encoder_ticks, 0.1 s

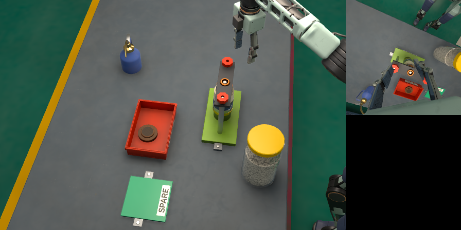R joints -22 47 -72 66 44 95 97, 579 -122 314, 0 0 -100, -71 71 0, 70. Torso joints 438. Camera 444 967 1416, 21 -56 -80, -95 -30 -4
1795,2579,1232,2793,2547,3124,3153,70,438

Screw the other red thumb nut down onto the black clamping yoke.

done
